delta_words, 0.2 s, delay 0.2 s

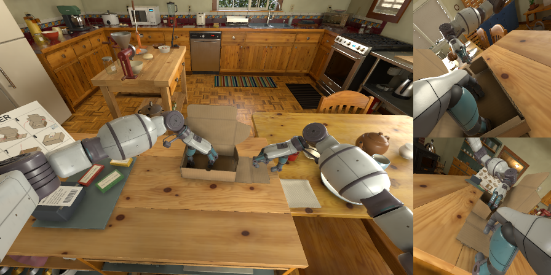R 265 630 508, -21 98 2, -97 -21 10, 33, tips 23 21 138, 24 95 140, 8 54 93. L -26 625 535, 1 100 0, -100 1 9, 61, tips 22 -17 153, 30 -98 155, 6 -98 154. Base. Head 9 41. Camera 648, 0 66 75, 100 0 0

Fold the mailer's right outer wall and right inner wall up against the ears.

R down 5 away 3 tipaway 0 open 1t501499500i500499500m500500500 L down 22 near 1 tipright 1 close 15t500488499i500506500m500500500 B500500500
